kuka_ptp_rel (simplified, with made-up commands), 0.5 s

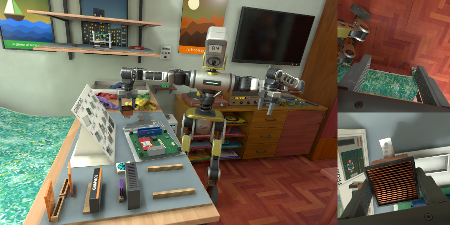R joints 77 84 -66 95 -91 102 -25, 380 -486 145, -1 0 -100, -57 82 0, 65. L joints 113 80 -86 131 -69 107 -13, 291 300 208, 0 0 -100, 92 38 0, 71. Torso joints 403. Base. Camera 1404 -118 558, -93 -11 -36, -15 99 8

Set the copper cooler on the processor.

R: PTP_REL {A1 6.51, A2 -23.94, A3 -4.67, A4 -12.25, A5 -4.45, A6 1.77, A7 13.74}
R: GRIP(55.4)
L: PTP_REL {A1 -0.01, A2 0.01, A3 -0.01, A4 0.06, A5 -0.02, A6 -0.03, A7 0.03}
